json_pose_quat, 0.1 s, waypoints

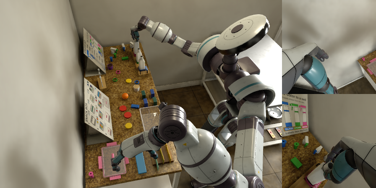R 405 -963 212, -2 -4 -100, 35 -93 3, 20, tips 21 35 153, 30 76 154, 6 74 154. L 664 446 633, 0 0 -100, -100 0 0, 119, tips 21 14 152, 30 -130 154, 6 -130 154. Base. Camera 707 831 1398, -12 -67 -73, -98 21 -3
{"right": {"position": [0.405, -0.963, 0.212], "rotation": [0.018, 0.983, 0.180, -0.012], "gripper": 0.020, "thumb": [0.021, 0.035, 0.153], "index": [0.030, 0.076, 0.154], "middle": [0.006, 0.074, 0.154]}, "left": {"position": [0.664, 0.446, 0.633], "rotation": [0.000, 0.707, -0.707, -0.001], "gripper": 0.119, "thumb": [0.021, 0.014, 0.152], "index": [0.030, -0.130, 0.154], "middle": [0.006, -0.130, 0.154]}, "base": [0.000, 0.000, 0.000]}

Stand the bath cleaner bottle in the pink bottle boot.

{"right": {"position": [0.404, -0.963, 0.208], "rotation": [0.015, 0.983, 0.185, -0.009], "gripper": 0.004, "thumb": [0.023, 0.045, 0.151], "index": [0.030, 0.070, 0.152], "middle": [0.006, 0.070, 0.153]}, "left": {"rotation": [0.000, 0.707, -0.707, 0.000]}, "base": [0.000, 0.000, -0.001]}
